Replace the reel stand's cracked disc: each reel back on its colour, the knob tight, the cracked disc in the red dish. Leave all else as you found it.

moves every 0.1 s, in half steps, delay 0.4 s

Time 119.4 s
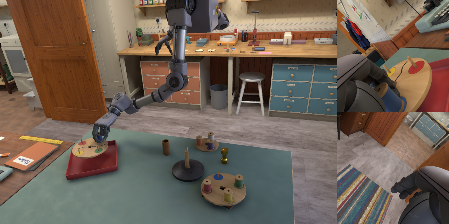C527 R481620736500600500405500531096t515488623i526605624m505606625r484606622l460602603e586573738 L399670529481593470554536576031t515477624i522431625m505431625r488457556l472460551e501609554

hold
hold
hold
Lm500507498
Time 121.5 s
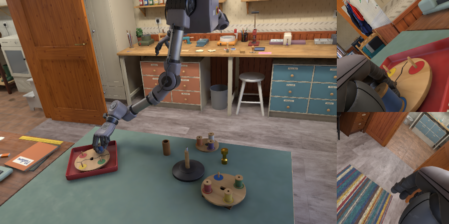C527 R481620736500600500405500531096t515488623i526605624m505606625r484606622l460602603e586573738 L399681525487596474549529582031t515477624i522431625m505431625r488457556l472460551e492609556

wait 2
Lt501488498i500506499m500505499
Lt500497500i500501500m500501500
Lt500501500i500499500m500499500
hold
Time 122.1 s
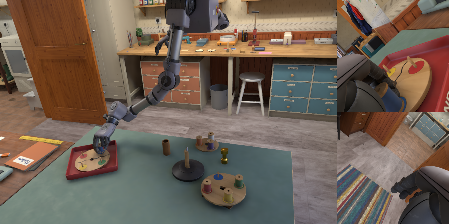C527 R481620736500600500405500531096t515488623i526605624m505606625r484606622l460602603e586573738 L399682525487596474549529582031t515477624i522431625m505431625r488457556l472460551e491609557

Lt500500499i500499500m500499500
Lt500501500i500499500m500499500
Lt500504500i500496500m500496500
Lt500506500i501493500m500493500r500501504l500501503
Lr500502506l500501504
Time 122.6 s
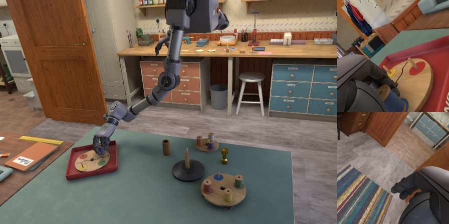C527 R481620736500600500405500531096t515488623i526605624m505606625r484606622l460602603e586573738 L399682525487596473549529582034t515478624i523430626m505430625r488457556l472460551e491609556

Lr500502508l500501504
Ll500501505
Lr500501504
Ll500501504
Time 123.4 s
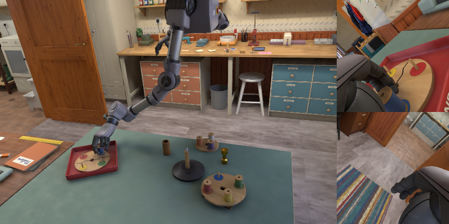C527 R481620735500600500405500531096t515488623i526605624m505606625r484606622l460602603e586573738 L399682525487596473549529582047t515484624i523422626m505422626r489460565l473462558e491609556

L497486492524500489500t500499500
L497488492522500488500
L497490494517500491500
L497492497511500494500
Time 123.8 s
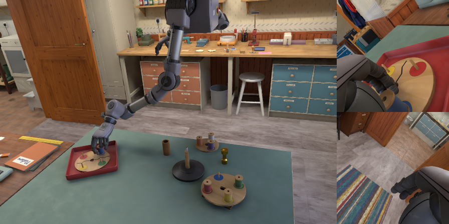C527 R481620735500600500405500531096t515488623i526605624m505606625r484606622l460602603e586573738 L398680524493599486551516585048t516485625i523422626m505422626r489460566l473462559e491608552

hold
hold
Lt500499500i500501500m500501500
L499500499t500495500i500505500m500505500
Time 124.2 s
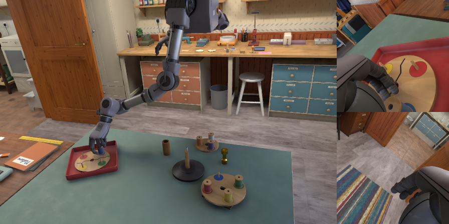C527 R480620735500600500405500531096t515488623i526605624m505606625r484606622l460602603e586573738 L398678523499600498551502586047t515484625i523422626m505422626r489460566l473462559e490606548

Lt500492500i499508500m500508500
Lt500490500i499510500m500510500
Lt500489500i499511500m500511500
Lt500498499i500502499m500501499
Lt500494498i500503499m500502499r500500499l500500499
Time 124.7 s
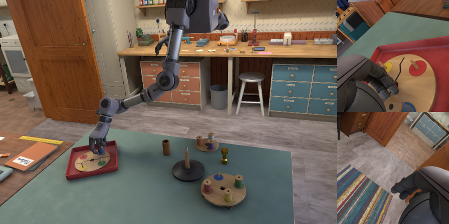C527 R481620735500600500405500531096t515488623i526605624m505606625r484606622l460602603e586573738 L398678523500600499551500586044t515483625i523423626m505424626r489460566l473462559e490606547

Lt501487496i500505498m500504498r500500497l500500497
Lt501483495i499509498m500508497
L500486500r500500497
L500466500t502484495i499510497m500508497r500500497l500500498
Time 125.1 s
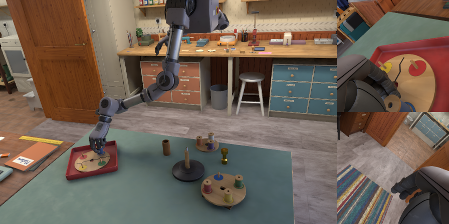C527 R481620735500600500405500531096t515488623i526605624m505606625r484606622l460602603e586573738 L398678523500600499551500586026t515474625i522433625m505434625r489460566l473462559e489606547

L501448499t502483495i499510497m500508497l500500498
L500434500i499511497m500509497r500500497l500500498
L500424500t502482495r500499497l500500498
L500424500l500499498
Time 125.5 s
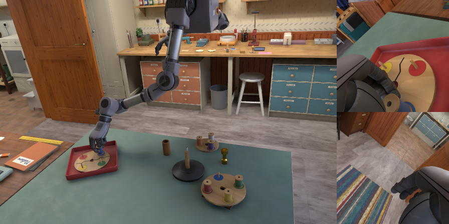C527 R481620736500600500405500531096t515488623i526605624m505606625r484606622l460602603e586573738 L398676523500600499551500586022t515471624i522434625m505435624r489460563l473462557e491606546

L500424500t502481494r500499497l500499498
L500424500r500499498l500499498
L499436499l500499498
L500452500
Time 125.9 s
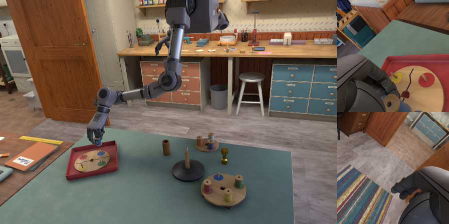C527 R481620735500600500405500531096t515488623i526605624m505606625r484606622l460602603e586573738 L398661523500600499551501586022t515471624i522434625m505435625r489459559l473462554e493603539

L500472500r500499499l500499499
L500490500
hold
hold
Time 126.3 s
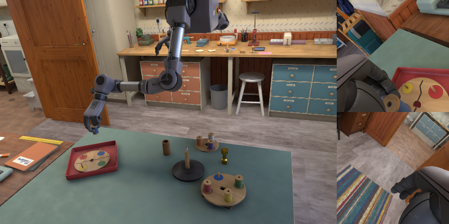C527 R481620735500600500405500531096t515488623i526605624m505606625r484606622l460602603e586573738 L398646523500600499551501586022t515471624i522434625m505435625r488458557l472461551e493600533

B498500502
B493499510
B484498523
B474497536
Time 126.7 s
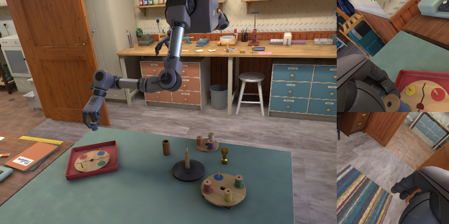C527 R481620736500600500405500531096t515488623i526605624m505606625r484606622l460602603e586573738 L398643523500600499551500586022t515471624i522434625m505435625r488457556l472460551e493600532

B464495549
B457493560
B452492567
B449492572
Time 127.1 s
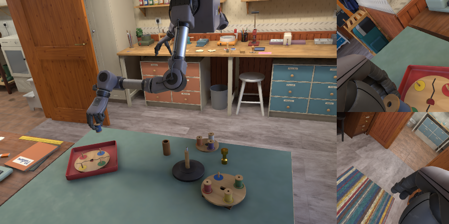C527 R479620731500600500403500525096t515488623i526605624m505606625r484606622l460602603e585573739 L410643514500600499546500589022t515471624i522434625m505435625r488457556l472460551e505600528

B448492573
B450492570
B453492566
L499500501 B458493558
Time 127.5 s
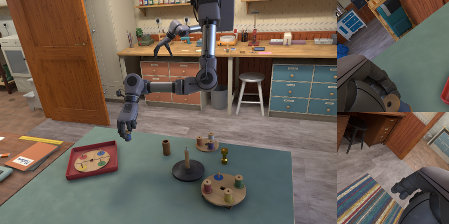C527 R480620717500600500400500508096t515488623i526605624m505606625r484606622l460602603e582573743 L449643492500600500530500595022t515471624i522434625m505435625r488457556l472460551e533600523

B465495549
B474496538
B484498523
hold
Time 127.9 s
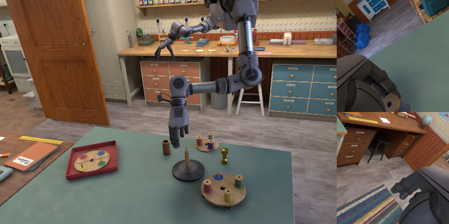C527 R484620700500600500401500485096t515488623i526605624m505606625r484606622l460602603e577573749 L505643473500600500508500600022t515471624i522434625m505435625r488457556l472460551e586600523

hold
hold
hold
hold
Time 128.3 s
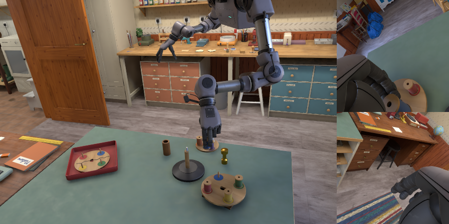C527 R486620694500600500403500477096t515488623i526605624m505606625r484606622l460602603e575573750 L526643469500600500500500600022t515471624i522434625m505435625r488457556l472460551e602600526

hold
hold
L507514493500498500500
L515528487500494500500
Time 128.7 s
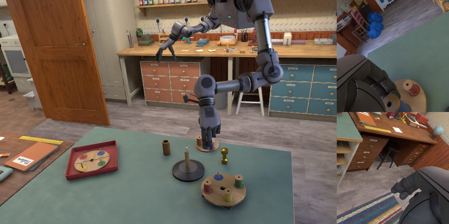C527 R486620694500600500403500477096t515488623i526605624m505606625r484606622l460602603e575573750 L524643469500600500500500600022t515471624i522434625m505435625r488457556l472460551e601600526

L525544479500490500500
L530558473500486500500
L533562470500486500500t503482495i499511497
L530558470500488500500
L524548476500490500500
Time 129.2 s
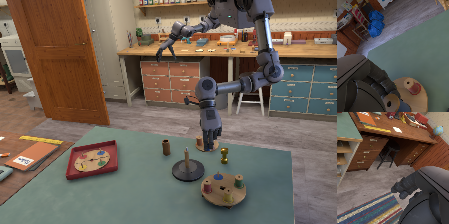C527 R486620694500600500403500477096t515488623i526605624m505606625r484606622l460602603e575573750 L527648467500600500497500600022t515471624i522434625m505435625r488457556l472460551e602600526

L516532485499492501500
L510516492
hold
hold
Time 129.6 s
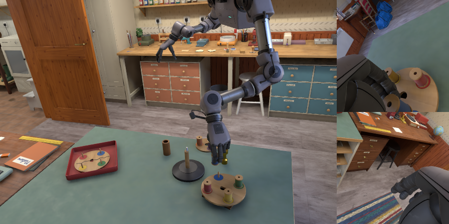C527 R486620694500600500403500477096t515488623i526605624m505606625r484606622l460602603e575573750 L534661461501600500487500599022t516472624i522434625m505435625r488457556l472460551e601600526

hold
hold
hold
L499500501
